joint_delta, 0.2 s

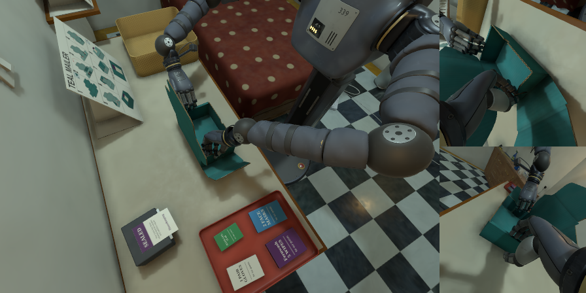R joints 53 50 -67 84 116 -59 -75, 517 -182 882, 3 22 -98, 3 98 22, 43, tips 15 17 124, 21 75 125, 4 75 124, -12 77 122, -28 79 110. L joints 89 28 -120 94 76 -28 -28, 543 61 855, 40 17 -90, 6 98 21, 0, tips 16 -41 124, 22 -54 126, 5 -53 124, -12 -50 121, -27 -50 109. Torso joints 730. Camera 714 338 1513, -27 -39 -88, -85 52 3

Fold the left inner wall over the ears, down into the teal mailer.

R504484483480476498514505t500500500i500501501m498510506r500500500l500500500 L496495499488523499482500t500502500i500498500m500499500r500499500l500498500 T499
